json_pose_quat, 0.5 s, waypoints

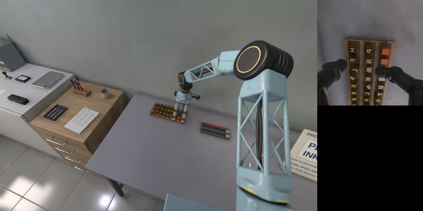R 773 248 831, 0 0 -100, -100 6 0, 53, tips 0 -58 176, 30 125 157, 0 19 160, -30 125 157. Camera 18 224 1645, 67 17 -72, 25 -97 0
{"arm": {"position": [0.773, 0.248, 0.831], "rotation": [0.000, 0.685, -0.729, 0.000], "gripper": 0.053, "thumb": [0.000, -0.058, 0.176], "index": [0.030, 0.125, 0.157], "middle": [0.000, 0.019, 0.160], "ring": [-0.030, 0.125, 0.157]}}

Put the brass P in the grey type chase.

{"arm": {"position": [0.773, 0.232, 0.830], "rotation": [0.001, 0.682, -0.732, 0.000], "gripper": 0.036, "thumb": [0.000, -0.060, 0.176], "index": [0.030, 0.121, 0.161], "middle": [0.000, 0.009, 0.155], "ring": [-0.030, 0.121, 0.161]}}
